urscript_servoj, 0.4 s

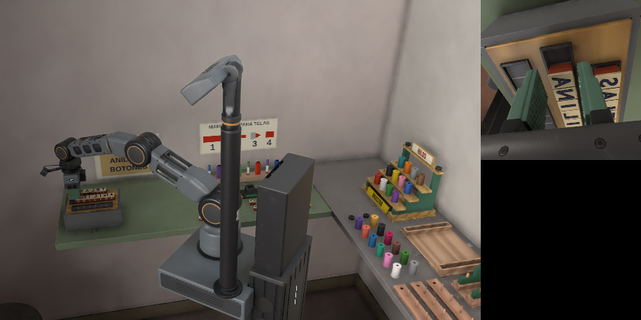R joints -3 58 51 0 72 -37, 672 34 117, -1 0 -100, 64 -77 -1, 33. Torso joints 526. Base. Camera -564 1139 1095, 39 -79 -47, -89 -45 3
servoj([-0.0546, 1.0044, 0.8911, 0.0030, 1.2524, -0.6429])
rq_move(165)
set_torso([0.526])
set_base([0.000, 0.000, 0.0000])

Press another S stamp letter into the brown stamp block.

servoj([0.0294, 0.7481, 1.3373, 0.0042, 1.0603, -0.4771])
set_base([0.000, 0.000, -0.0001])
